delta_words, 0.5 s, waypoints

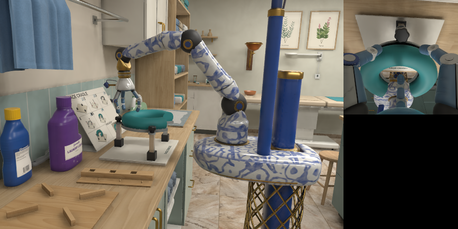R -213 248 1330, 4 100 1, 61 -3 79, 86, tips 0 -49 146, 42 25 147, -48 28 146. Base. Camera 452, 0 20 98, 100 -2 0

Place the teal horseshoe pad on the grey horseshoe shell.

R up 57 cw 1 tipleft 2 close 2t500500500i501500500m505497500 B500500500
